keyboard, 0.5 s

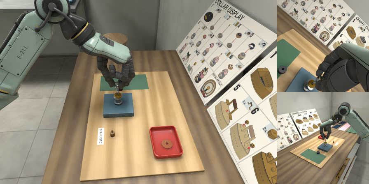R -57 359 470, 4 100 -5, 99 -4 10, 8, tips 19 41 149, 31 68 150, 8 68 150, -14 49 72. Camera 480, 2 65 76, 100 -3 0

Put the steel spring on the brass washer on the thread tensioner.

> f27 x8
